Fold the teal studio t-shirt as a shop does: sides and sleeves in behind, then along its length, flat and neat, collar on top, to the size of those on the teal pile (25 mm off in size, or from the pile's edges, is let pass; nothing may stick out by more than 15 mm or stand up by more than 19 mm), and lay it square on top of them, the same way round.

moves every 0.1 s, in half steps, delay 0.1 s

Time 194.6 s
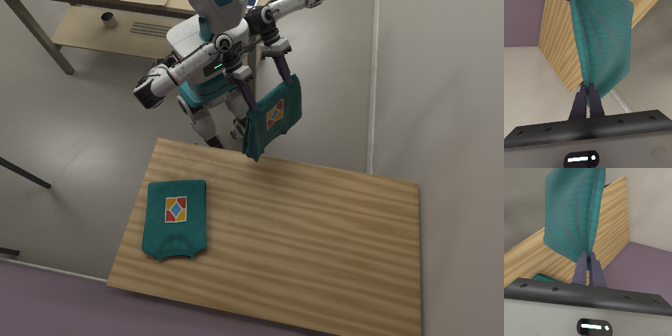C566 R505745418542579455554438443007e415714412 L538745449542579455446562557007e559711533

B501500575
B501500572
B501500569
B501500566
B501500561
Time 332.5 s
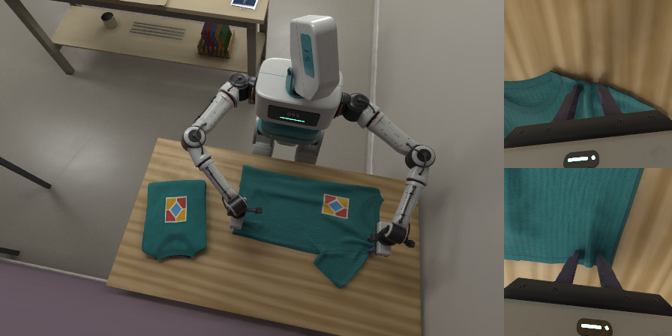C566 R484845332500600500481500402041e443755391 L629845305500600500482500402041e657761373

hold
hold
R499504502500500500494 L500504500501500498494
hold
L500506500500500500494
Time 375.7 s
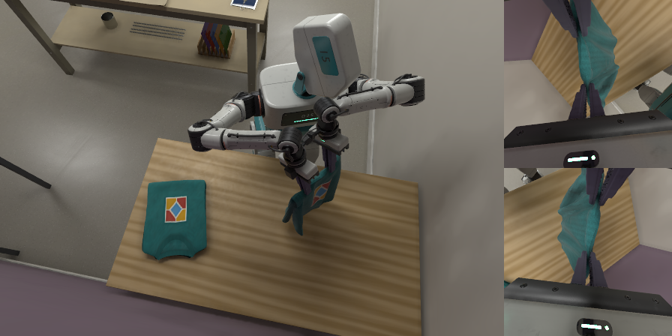C566 R546753338530592474561460432008e458719374 L569753359523592467438540568008e625700404

R491498507500514500500 L500498496499514497500
R491498507500512500500 L498498495501512498500
R491498507500510500500 L498498495500510500500
R496500505500506500500
R499500502 L500500500500502500500
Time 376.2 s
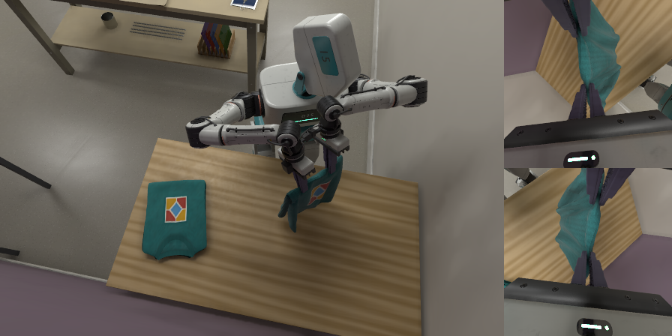C566 R543752340527591469551460424008e456717376 L569752357518591463449541576008e628701404

L500500500500502500500
hold
hold
hold
B499500502
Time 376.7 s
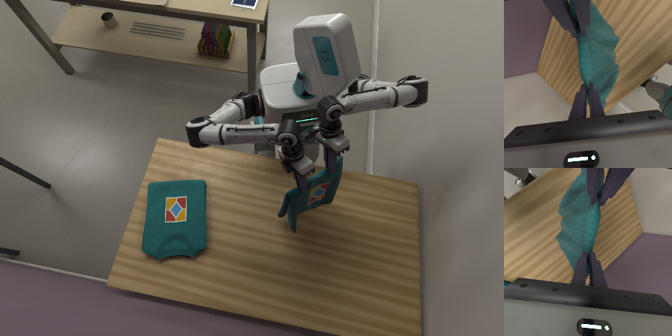C566 R543752340526591469550460424008e456717376 L569752357518591463450541576008e628701404

B497500508
B494500517
B491500527
R502498501 B488500536
L501500503 B485499543
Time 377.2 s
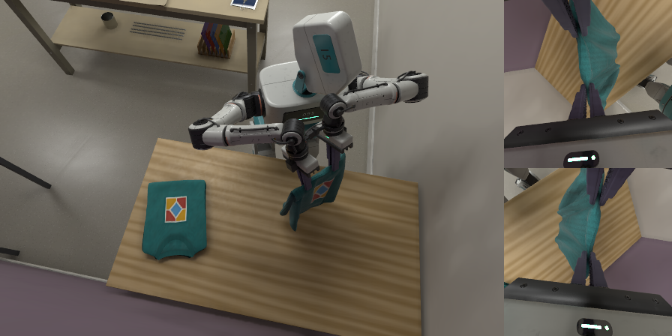C566 R548752342528591471554460426008e460717374 L573752360520591464446541574008e630701410

R502500501 B483499550
L501498503 B480499558
R502500501 L502498501 B478499564
B477498569
B476498572
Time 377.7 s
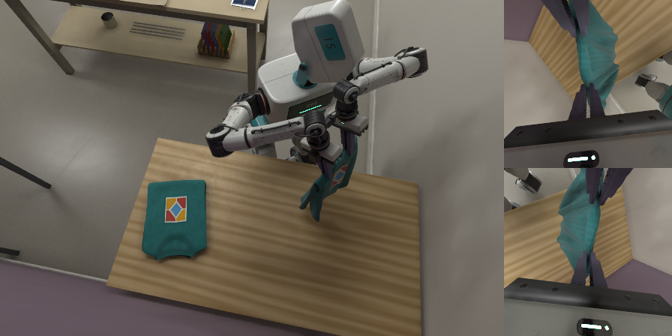C566 R569753355533591477568460439008e476717368 L590752378526591469432541561008e635701438

B474498576
L500500500500498500500 B473498578
R501498503 B473498579
B473498579
B473498579
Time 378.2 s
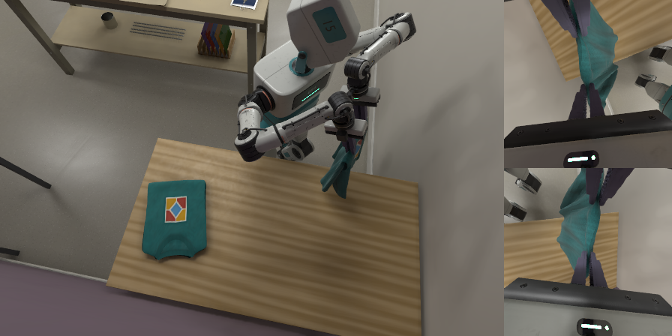C566 R592752379538591488583460461008e500717364 L605752407534591478417541539008e631702478

L499498502 B474498577
B476499573
B477499569
R499500497501500498500 B478499564
B480499558
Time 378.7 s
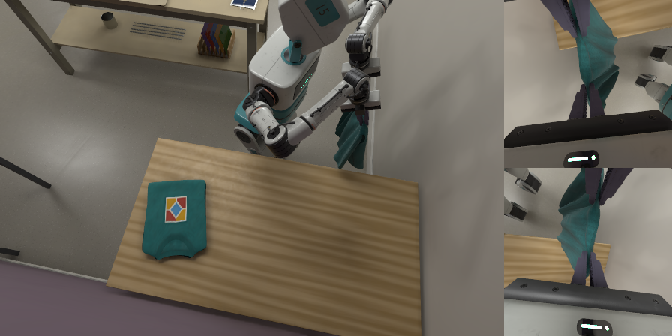C566 R608752409540591499591460487008e524717368 L612752439539591489410541513007e617701515

B482499551
L501500498 B485499544
B488499536
L499500497 B491500528
B494500519
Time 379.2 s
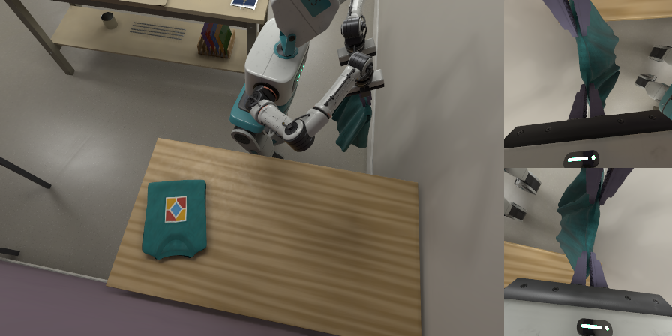C566 R613752430540591507591459504008e537717374 L611752461541591496409541496007e602701535

B497500510
R499500497 L501500498 B496500503
B490500500
B479500499
B467500500
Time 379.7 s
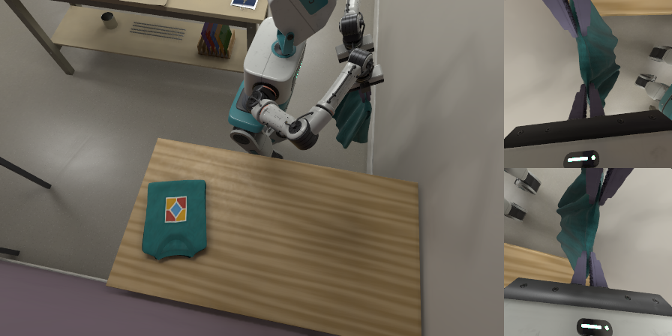C566 R612753434540591509591459507008e538717375 L610753465541591498409540492007e597701539

B457500501
B450500501
B444500500
B439500500
B436500501
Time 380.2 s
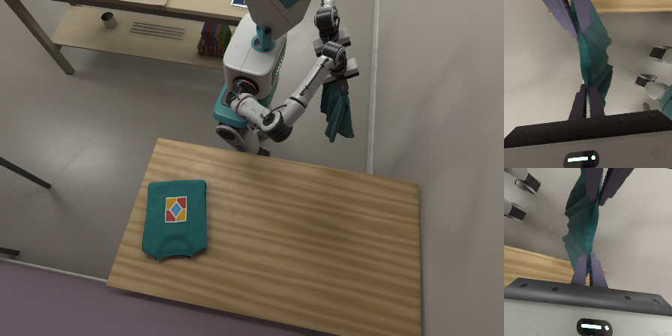C566 R589753442540591509591459507008e515717383 L587752473541591498409540492007e574701547

B435500501
B436500500
B440500500
B445500501
B452500501
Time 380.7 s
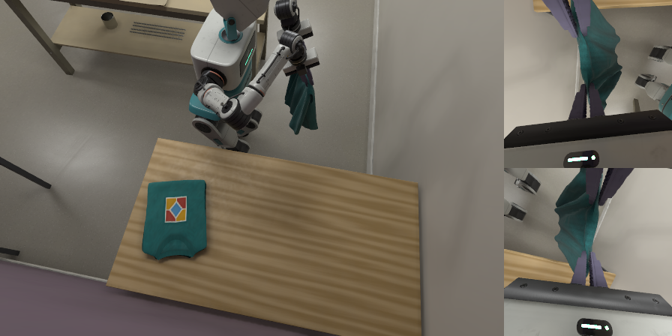C566 R558752453540591509591459508008e482717395 L556752484541591498409541492007e540701559

B461500500
L503500499500500500500 B470500500
B480500500
B491500500
B499500497
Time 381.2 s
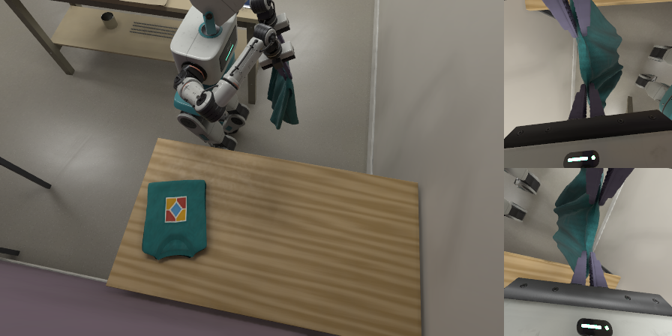C566 R537752461540591509591459508008e463717402 L534752492541591498409541492007e521701566

B503500491
B503500484
L498500499 B503500477
R498498499 B503500469
R499500497 B504500462
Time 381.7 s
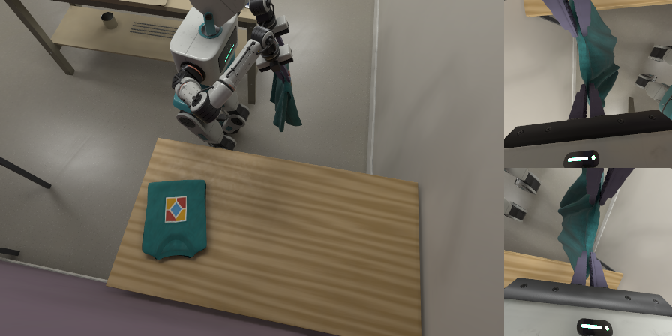C566 R534752456540591507591459503008e458717401 L533752487541591496409541496007e524701562

B505499456
L499500497 B506499451
B506500445
B507500440
B508500435
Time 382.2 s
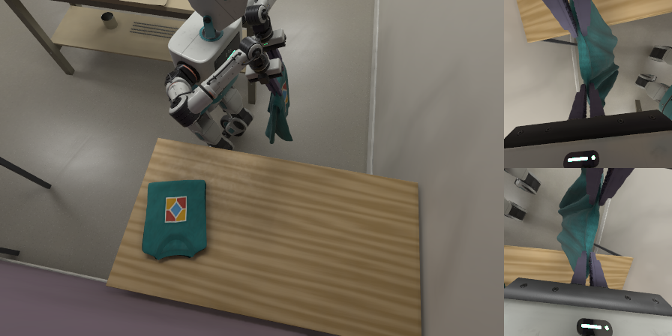C566 R526752441541591501591459489008e440717397 L529752471540591490409541511007e532701544

R498500499500502500500 B509499431
L498500499500502500500 B509499427
B509499424
B509500421
L500498500 B510500419
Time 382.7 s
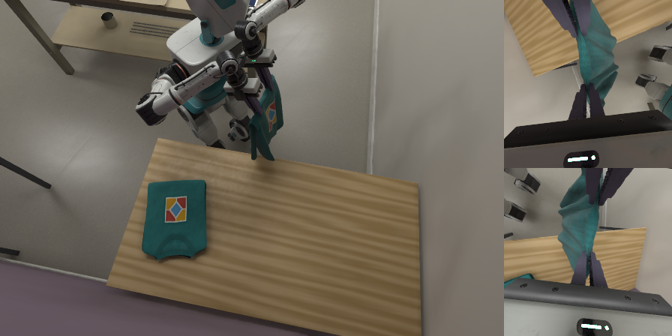C566 R503753416539591489583459463008e411717399 L516753444535591479416541537007e540702516

B510499419
B510499419
B510499418
R500498500499500502500 B510499419
B510499421
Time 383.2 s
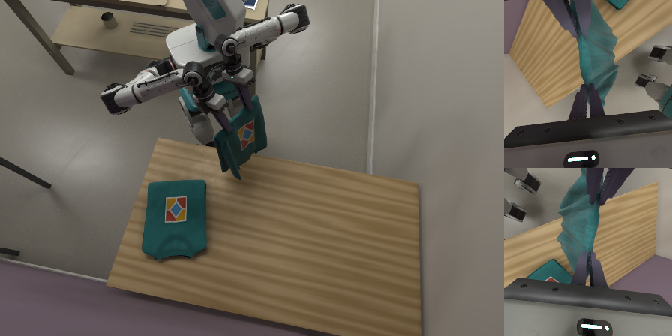C566 R473752398534591477567459439008e380717411 L494752421527591469432541561007e539701482

B510500423
B509500425
B509499429
B508499433
L500500500 B508500438
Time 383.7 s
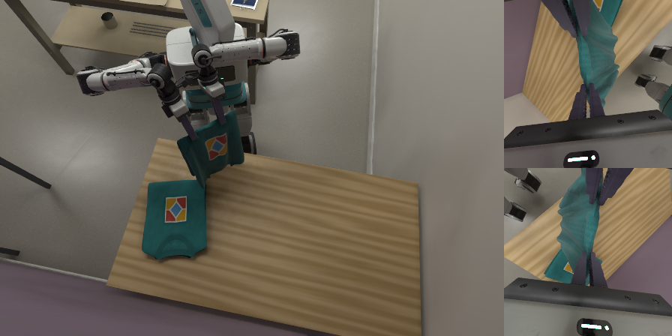C566 R441752391525591468547460422008e356717430 L467752407516591463453541578007e528701451

B507500443
B506499448
B505499453
B505500460
R502500501 L502500501 B504500467
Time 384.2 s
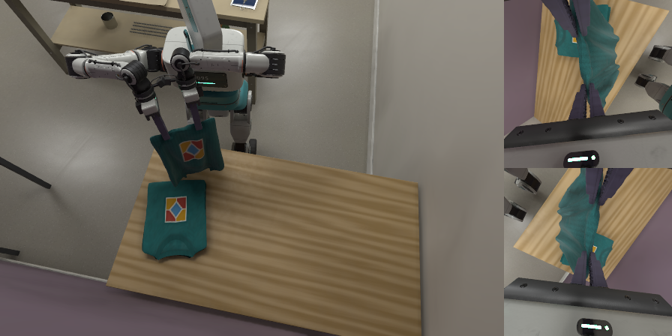C566 R416752392518591463529460413008e342717449 L446752402508591460471541587007e515701432

B504500474
R502500501 B503500480
B501500488
R503498499 L503498499 B501500495
B508500496
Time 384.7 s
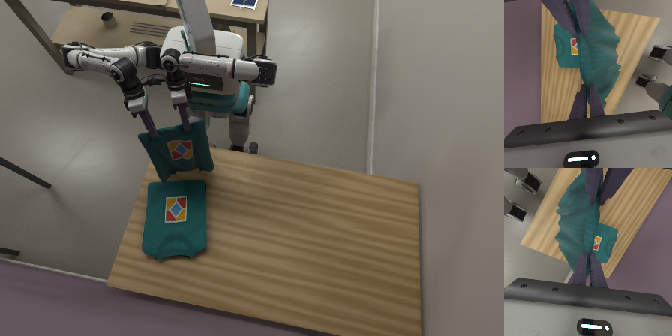C566 R407753394514591462521460411008e337717457 L437752401504591459479541589007e508702424

B521500491
B529500487
L498504495 B527500488
B514500493
hold
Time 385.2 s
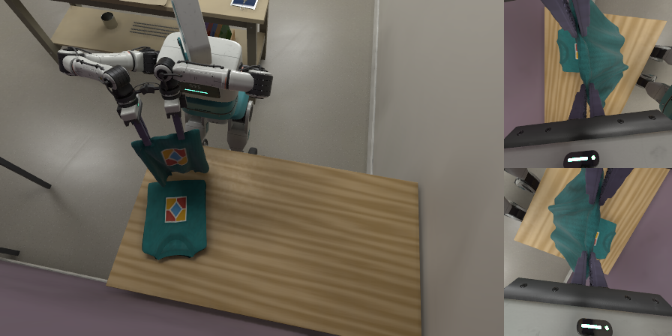C566 R402753385513591462518460410008e334717451 L432753392503591459482541590007e504702412

hold
hold
hold
hold
hold
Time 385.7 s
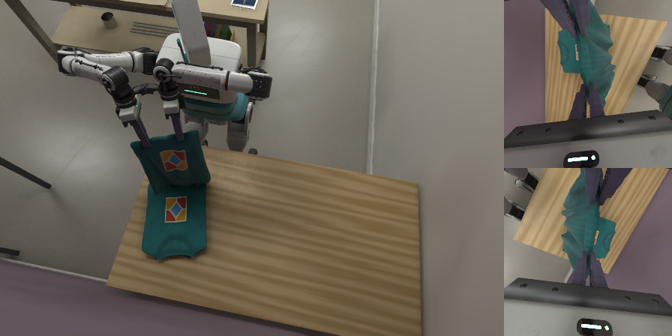C566 R401752384513591461517460410008e334717450 L431752390503591459483541590007e503702411

hold
hold
hold
hold
hold
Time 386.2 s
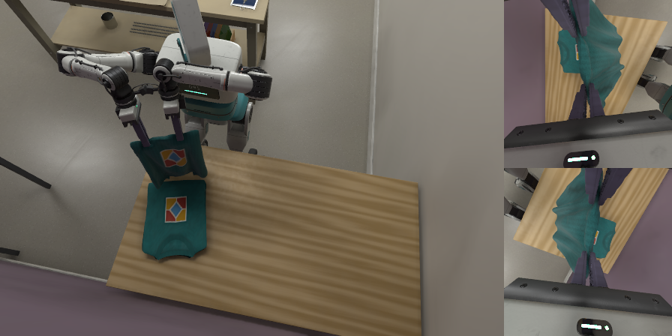C566 R401752384512591461517460410008e334717450 L431752390503591459483541590007e503702411

hold
hold
hold
hold
hold
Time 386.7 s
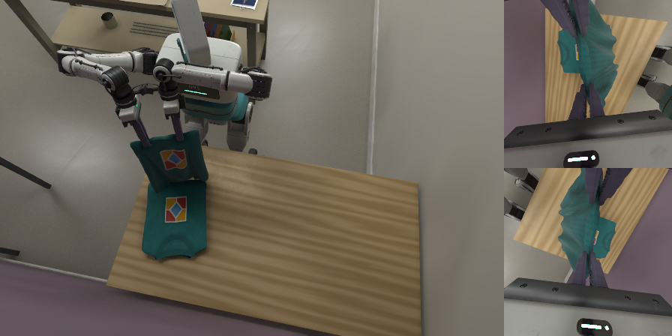C566 R401752384512591461517460410008e334717450 L431752390503591459483541590007e503702411

hold
hold
hold
hold
hold
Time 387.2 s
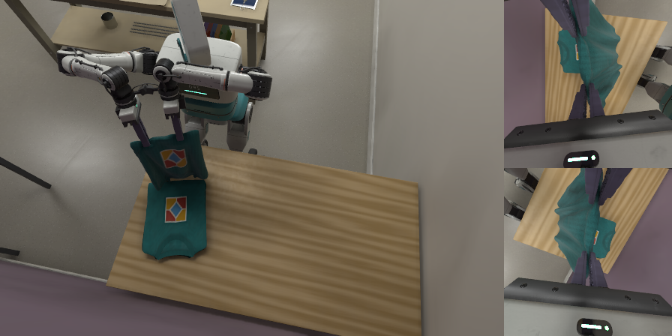C566 R401752384512591461517460410008e334717450 L431752390503591459483541590007e503702411

hold
hold
hold
hold
hold
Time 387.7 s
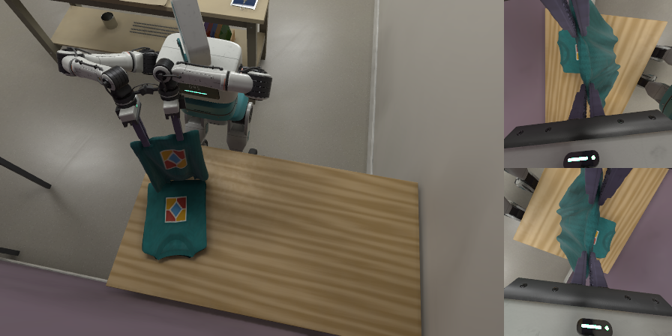C566 R401752384512591461517460410008e334717450 L431752390503591459483541590007e503702411

hold
hold
hold
hold
hold
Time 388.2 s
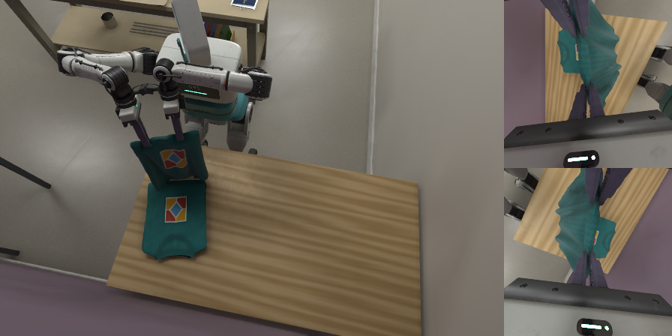C566 R401752384512591461517460410008e334717450 L431752390503591459483541590007e503702411

hold
hold
hold
R500500496 L500498496
R500500491498500499500 L500498491498500499500
R497498486 L497498486
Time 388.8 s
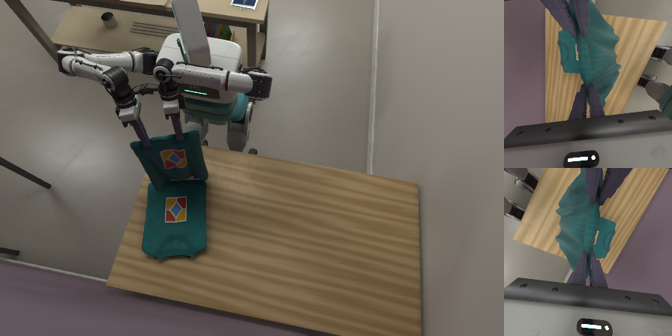C566 R401752384513591461518460410008e334717450 L431752390502591459483541590007e503702411

R495496482496502498500 L497498481496502498500
R494496478494502498500 L495496476494502498500
R496496474494502499500 L495496472494502499500
R496496470494502499500 L495496467494504499500
R495496465494502499500 L496494463494504499500
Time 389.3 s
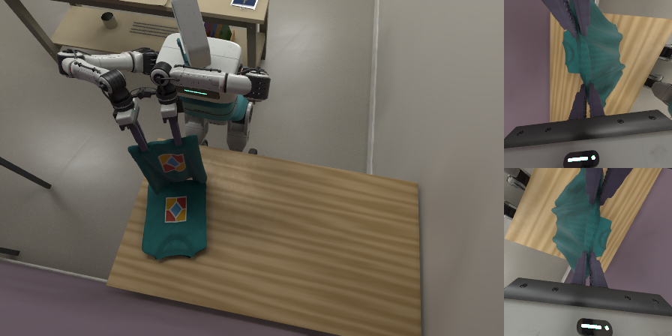C566 R399751379513590458516456412008e334718449 L430752384503590456484544588007e502702411

R493496460492502499500 L494494458492502499500
R492494457490504498500 L494496454490504498500
R494494454490504498500e508500492 L493496451490504498500e496502498
R496494450489504500500e508498491 L494494447489504500500e496502498
R494494447487504499500e507502488 L496492444487504499500e495504496
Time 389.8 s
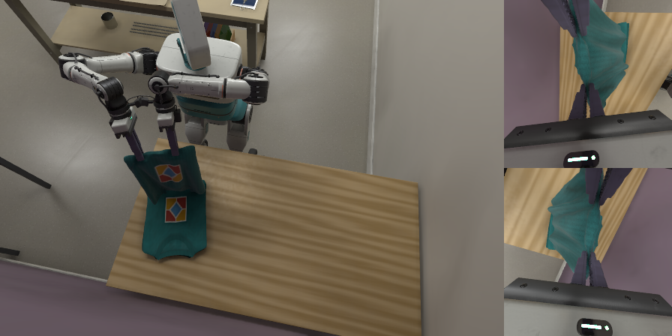C566 R398750369513587452513450414008e336719446 L429751374503587450487550586007e501704409

R494494443488502497500e507506488 L496494439487504499500e494506493
R493496440486502498500 L495496437486504498500
R496496439486504498500 L496496435486504498500
R497496437486504498500 L495496432485504500500
R496496435484504497500 L495496430483504499500
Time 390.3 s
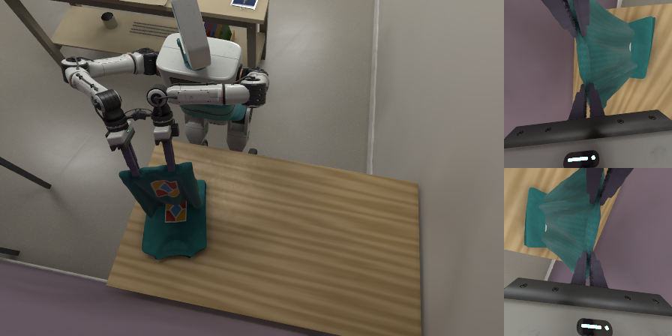C566 R396749352513580441510440421007e338721442 L427749355502580440491560579007e499706407

R496500433483504499500 L497498431484504497500
R497500431481504498500e514508482 L498500429483504499500e494508493
R500500430481504498500e514508482 L500500426481504498500
R502498431481504498500e516512479 L501498426481504498500
R502500429481504498500e517514477 L503502427480504500500
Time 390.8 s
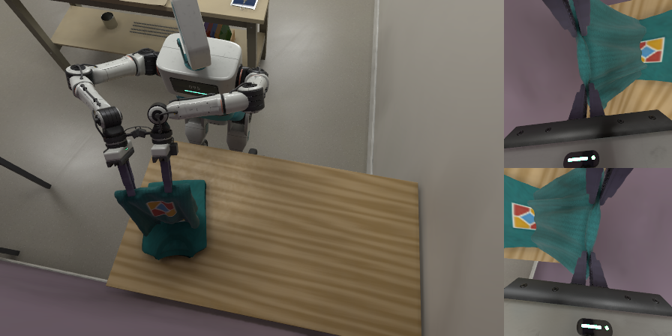C566 R396749333512570429506428431007e342724436 L427749335501569428494572569007e498710404

R504502430479504498500e519516476 L504502425478504499500
R506502431479502498500e523516473 L506502426479504498500
R506500431480502500500 L505500428481504498500
R506502431480502500500 L506500431480502500500
R505504433481502498500 L506504431480500500500
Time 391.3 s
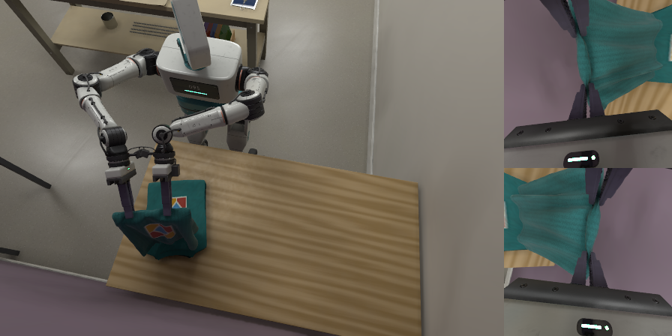C566 R397749313510556418503417444007e349728429 L428749315500556417497583556007e497715400

R503504434481502498500 L503506434481502498500
R503506434481500498500 L503506434481502498500
R505510434481500498500 L505508434482500501500
R504512436483500499500 L505514434483500499500e479526489
R503516443485500500500 L503516443485500500500
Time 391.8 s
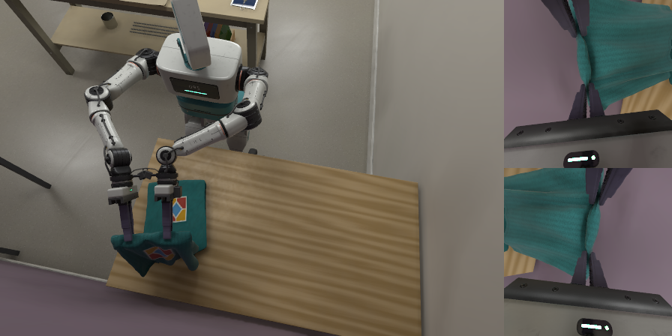C566 R398751294510541409502409459007e357736421 L429751296500541409498591541007e494722395

R502518451485500500500 L501518452487500501500
R501520463489500500500 L502520466489500500500
R502522475492500499500 L500522476492500499500
R501524483494500499500 L501524483494500499500
R499530487496502500500e511514494 L501528487494500499500
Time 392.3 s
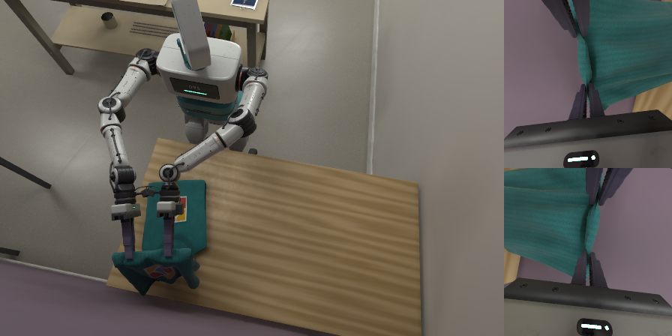C566 R399757282511531406501405469007e366744416 L430757283500531405499595531007e490730393

R500530489496502500500e509510493 L502532490496500500500
R501530492496500500500 L501530494496500500500
R500526496 L500526496
R499522497 L499524497
R501518498 L501516498
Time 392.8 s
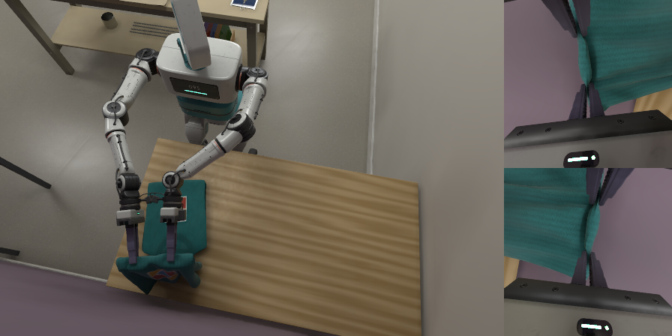C566 R399765279510528404501404472007e368748415 L430765281500528404499596528007e489735391

R500512500 L500512500
L500506500
hold
R500500500
hold
